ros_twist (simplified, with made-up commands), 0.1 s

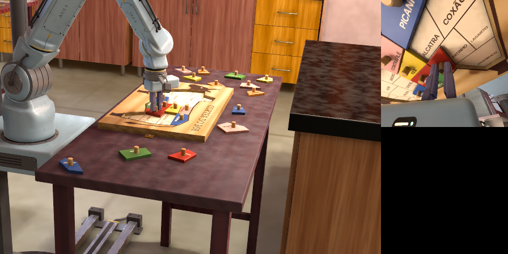R 399 151 39, 1 0 -100, -63 -78 0, 11. Base. Camera 849 -1406 575, -20 92 -35, 97 23 5

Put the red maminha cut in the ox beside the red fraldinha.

twist: {linear: {x: 0.000, y: 0.000, z: 0.000}, angular: {x: 0.00, y: 0.00, z: 0.00}}
gripper: {position: 0.026}
cmd_vel: {linear: {x: 0.000, y: 0.000}, angular: {z: 0.00}}
